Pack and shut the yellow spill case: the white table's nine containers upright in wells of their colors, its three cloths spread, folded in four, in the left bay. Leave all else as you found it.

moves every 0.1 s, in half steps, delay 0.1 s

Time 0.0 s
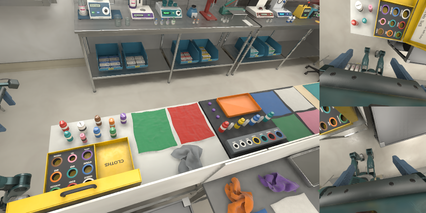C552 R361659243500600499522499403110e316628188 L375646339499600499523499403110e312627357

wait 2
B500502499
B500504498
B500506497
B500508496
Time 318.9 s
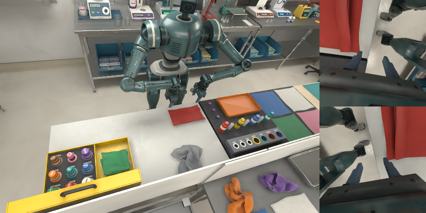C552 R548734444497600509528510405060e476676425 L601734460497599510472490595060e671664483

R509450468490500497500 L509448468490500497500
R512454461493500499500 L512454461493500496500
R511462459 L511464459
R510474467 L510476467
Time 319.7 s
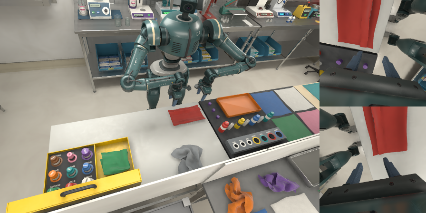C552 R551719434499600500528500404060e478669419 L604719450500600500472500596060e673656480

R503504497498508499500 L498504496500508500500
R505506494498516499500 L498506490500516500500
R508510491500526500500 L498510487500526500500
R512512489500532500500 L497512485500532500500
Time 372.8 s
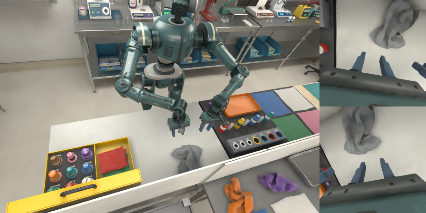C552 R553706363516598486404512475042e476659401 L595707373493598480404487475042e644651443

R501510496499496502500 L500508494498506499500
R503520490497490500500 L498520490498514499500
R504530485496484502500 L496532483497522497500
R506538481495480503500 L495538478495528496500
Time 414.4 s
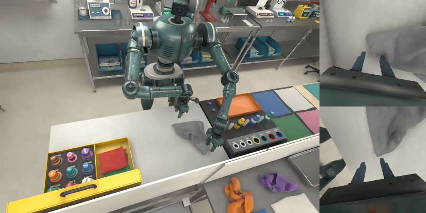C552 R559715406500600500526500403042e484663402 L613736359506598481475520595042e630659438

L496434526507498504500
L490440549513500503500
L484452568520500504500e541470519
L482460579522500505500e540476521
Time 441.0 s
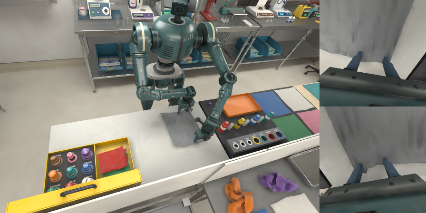C552 R575742430501600499406500467058e501688421 L599742373499600500595501533058e627660437

hold
R496494505 L506492500
R495476503504500501500 L503474500
R491454495 L488454498501496498500
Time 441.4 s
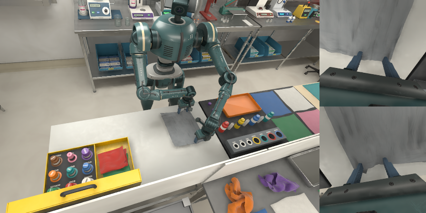C552 R575742431500600499406500467058e501688421 L599742373500600500594500533058e627660437

R477446491502500501500 L471444497
R454462490 L450462491
R437484488502500501500 L432486484
R428496489 L426498482
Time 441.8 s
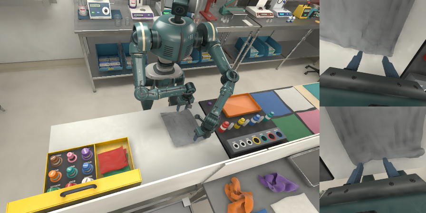C552 R570732429500600501406500466058e496686418 L593732372500600500594500534058e627656435

R427498488 L423500482
R428500489e427488493 L425500484498500499500
R430502490 L428500483
R444502492 L445500485
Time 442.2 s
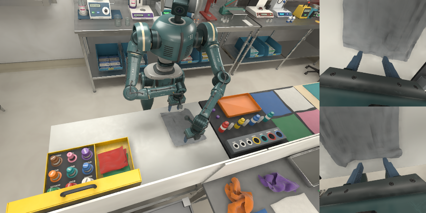C552 R554732427500600501406500467058e480685417 L577732368500600500594499535058e611657431

R463502495 L464500490
R484500497 L483502496
hold
R500500500 L500500500
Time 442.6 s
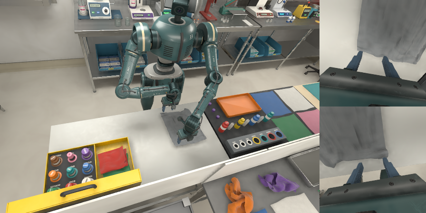C552 R545732426500600502406500467058e471683417 L568732366501600500594499535058e601657430

hold
R500502500 L500502500
R501510498 L499510502
R501522496 L496520505
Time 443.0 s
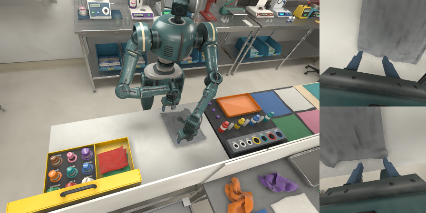C552 R545732426499600501406500467058e471683417 L568732366501600500594499535058e601657430

R502534494497500500500 L494530508502502501500
R501540493 L492536509500502503500
R502534494498500499500 L494532508
R500524494 L498522506
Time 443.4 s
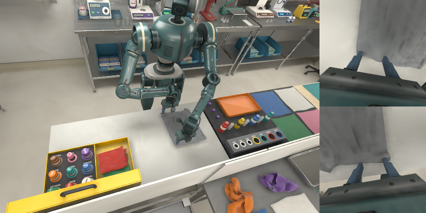C552 R545738424499600500406499467058e471685418 L567738367500600500594500534058e599660431

R500512497 L499510502
hold
hold
hold
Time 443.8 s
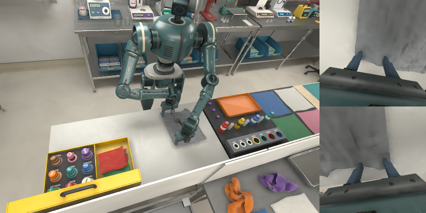C552 R546741424500600500406500467058e471685419 L567741368500600500594500534058e598661431

R500502500 L500502500
R500504500 L500504500
R500508500 L500506500
R500508500 L500508500
R500508500 L500508500
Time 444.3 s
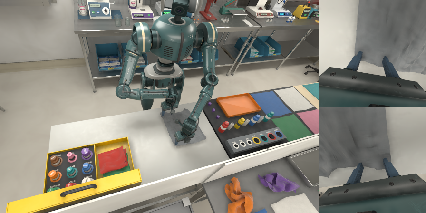C552 R546742424500600500406500467058e471686419 L567742368500600500594500534058e597662432

L498508499
L500510500
R497508500
R496508502 L501508498
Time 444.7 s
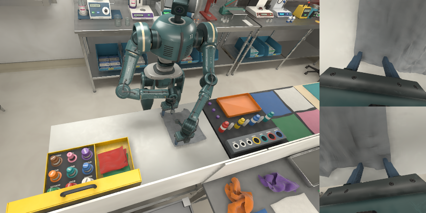C552 R546742424501600500406501466057e471686420 L566742368499600500594501534058e596662432

R496508505 L504508495
R495508509 L504508493
R492508512 L505508491
R492508512 L506508492
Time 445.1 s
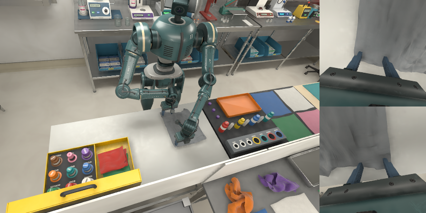C552 R546742425501600500406501467058e470686420 L567742366499600500594501534058e594662432

R492508512 L508506491
R492508512 L506506490
R492508512 L506506492
R492508512
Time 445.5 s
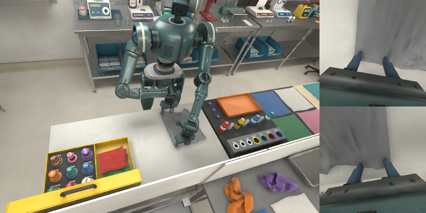C552 R545742426501600499406501467058e470686421 L567742365499600500594501534058e586661432

hold
hold
hold
R497488503502498504522 L504488498500500497522
R497468500 L507468501
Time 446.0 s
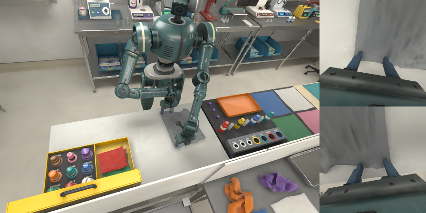C552 R545742427501600499406501467058e469686421 L567742365499600500594501533058e584660432

R501452483502492501500 L518450510498494499500
R501448474503484503500 L527446518498486499500
R502458470502476501500 L530458520500476500500
R500474472502468501500 L531472519500468500500
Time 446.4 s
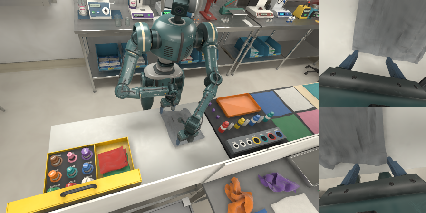C552 R544733424499600501408499461080e470683417 L571733366501600499593500538080e604658430

R499480467500464500500 L537478521501464498500
R500478463500464500500 L542478522501464498500
R501476462500464500500 L543476523500464500500e562486513
R502476460500464500500 L543476523500464500500e559482514
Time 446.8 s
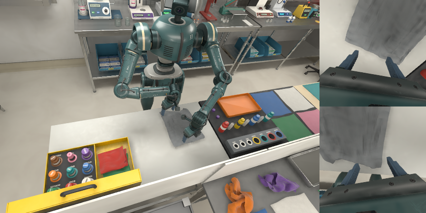C552 R544728417499600501421499439080e470678413 L578728371501600500580499560080e617657432

R501478459500464500500 L542478522500462500500e552488516
R501480459502462501500 L537482521500462500500
R504482459503462500500 L533484520500464500500
R506484458501464498500 L530486520500464500500
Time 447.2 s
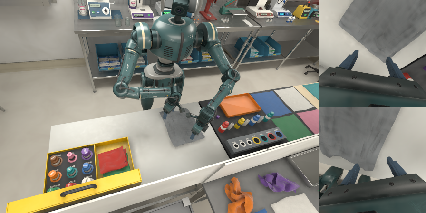C552 R545723408498600501440499420080e471672408 L587723375501600499560500580080e629654436

R506486458500464500500 L527486520500464500500
R508490460500464500500 L524488521500464500500
R510492461500464500500 L523490522500464500500
R511494459500464500500 L522492524501464498500
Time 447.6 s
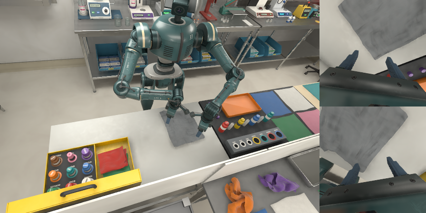C552 R546720399499600501464500407080e472667405 L593719380500600499536501593080e637653440

R511494459500464500500 L519492524501464498500
R512494458501464498500 L517494523500464500500
R512494458501462498500 L517494523500464500500
R512494458500462500500 L516494521500462500500
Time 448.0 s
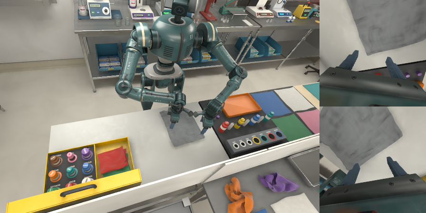C552 R548718392498600501487501401080e476664403 L597718384501600500513500599080e643654444

R512496458500464500500 L514494520500462500500e521494515
R511496459500466500500 L514494520500466500500
R509496468500472500500 L511496515500474500500
R507496480498482499500 L508498509500482500500
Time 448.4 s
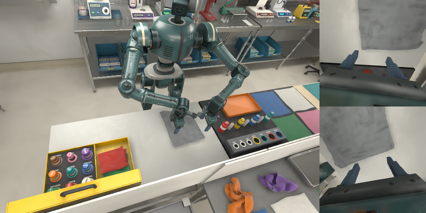C552 R551717381498600501518501402080e480660401 L601716389500600500482500598080e647653447

R502500491498492499500 L503498505
R498502496500498500500 L500498503500498500500
L500500500
R500500500
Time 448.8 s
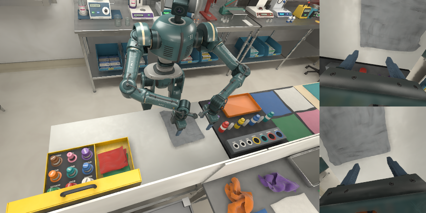C552 R552717379499600500527501404080e481660401 L602716391500600500474500597080e649653449

hold
hold
R502506494500498500492 L500508497500498500492
R505516488 L499518492
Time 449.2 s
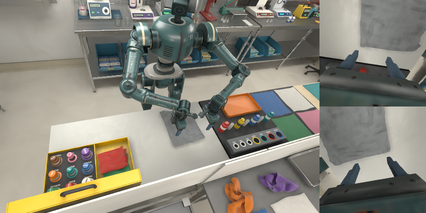C552 R552717378499600501527501404080e481660401 L602716391500600500474500597080e649653449

R507526482500496500492 L499528489500496500500
R508530478498496499492e516502500 L499534486500494500492
R511532475500496497500 L497538485500494500500
R509532474500496497492 L499538483500496500492
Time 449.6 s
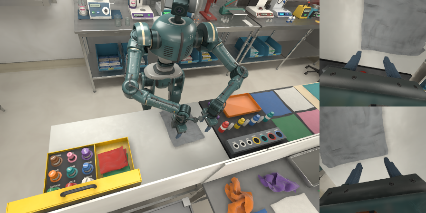C552 R553722374499600500529500404064e484661401 L602722388500600500471500596064e646656447

R509534474500494500500 L499538483500494500500
R509534474498494499492 L499538486500494500492
R508536481 L499538489500496500500
R506540487500498500494 L499538492500498500493
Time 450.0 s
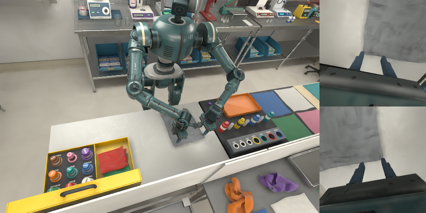C552 R555730368500600500533500406048e489662402 L601731385500600500467500594049e642660446

R504542493500498500500 L498540496
R501540496 L500538500
R500530500 L502530501
R500520500 L500518497
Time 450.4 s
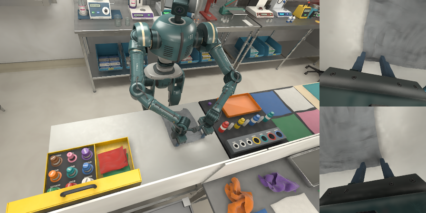C552 R556738367500600500534500406042e493666403 L602739384500600501466500594042e639663445

R500510500 L498510499
R500504500
hold
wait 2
R500504500 L500502500
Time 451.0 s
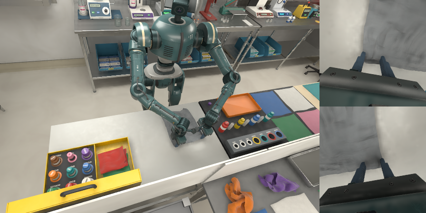C552 R556740367500600500534500406042e494667404 L601741384500600500466500594042e638665445

R500506500 L500506500
R500508500 L500508500
R500508500 L500506500
R500508500 L500506500
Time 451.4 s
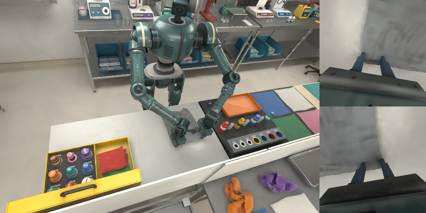C552 R556741367500600500534500406042e494667404 L601742384500600500466500594042e638665445

R500506500 L500506500
R499508502 L500508500
hold
hold
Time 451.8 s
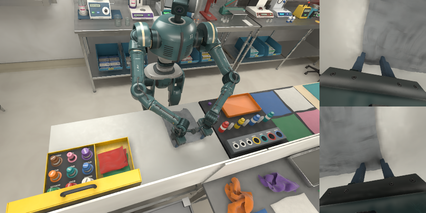C552 R556742367500600499534499406042e494668404 L601742384501600500466500594042e637665445

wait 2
R500508500502500501492 L500506500502500501493
hold
R499508502502500501496
R497506503502500501503 L500506503
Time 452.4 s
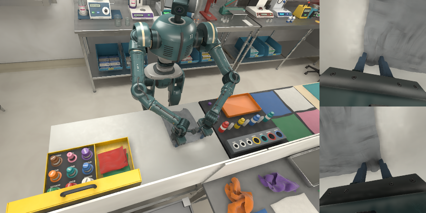C552 R556742367500600499534499406034e494668404 L601742384500600500466500594035e637665446

R499508502500500500495 L500506503501500498496
hold
hold
hold
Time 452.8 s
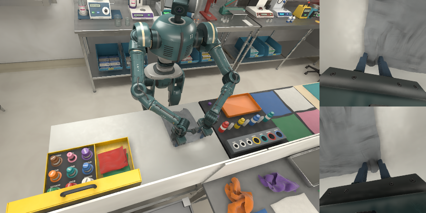C552 R556742367500600499534499406030e494668404 L601742384501600499466501594031e637665445

R497506500503500500494 L502508501502500501494
hold
R497508500
L500506503
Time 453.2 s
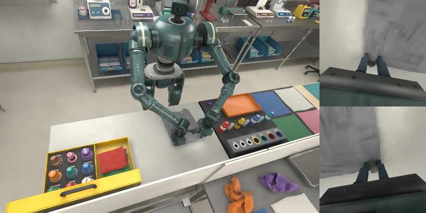C552 R556742367501600500534500406025e494668404 L601742384500600499466501594025e637665446

R497508500502502501495 L500506503501500498495
hold
L502508501
hold
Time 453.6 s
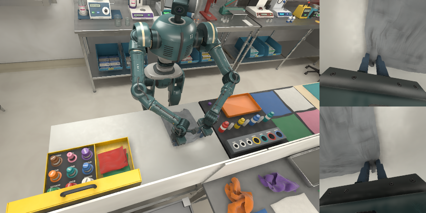C552 R556742367501600500534500406020e494668404 L601742384500600499466501594020e637665446

R497508503500500500494 L502506501502500501494
hold
R497508500
hold
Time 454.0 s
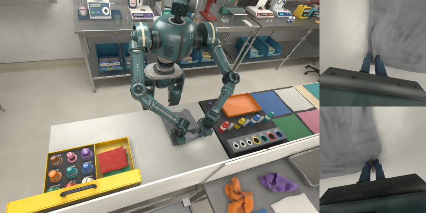C552 R556742367501600499534499406014e494668404 L601742384500600499466501594014e638665446

R497508500502500501494 L502508501501500498494
hold
R497506500502500501497 L502508504501500498497
hold
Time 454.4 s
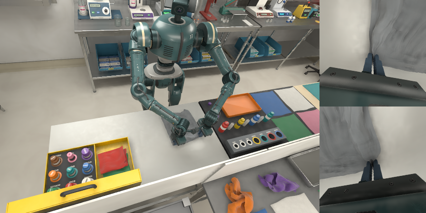C552 R556742367501600500534500406003e494668404 L601742384500600499466501594003e637665446

R499508502500500500497 L502506501502500501497
hold
L502508501
hold
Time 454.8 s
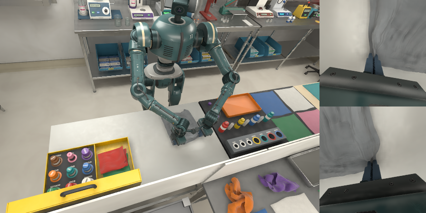C552 R556742367501600500534499406003e494668404 L601742384500600499466500594002e638666446

L502508501501500498500
hold
hold
R496496502500506503500 L502498504500504500500
R492484504499510502500 L500486506498508499500
